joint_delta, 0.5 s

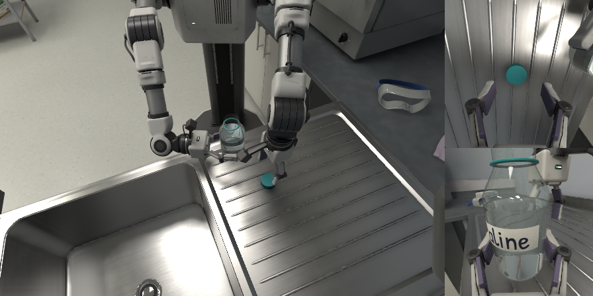R joints 99 -18 60 104 -83 38, 639 140 89, -3 100 0, 100 3 0, 70. L joints 118 1 61 4 -58 117, 702 240 79, 0 -7 -100, -87 -49 3, 72. Torso joints 672. Camera 1077 194 685, -58 -13 -81, -13 99 -6

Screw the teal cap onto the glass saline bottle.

R501500502501499499490 L493488489464497531500
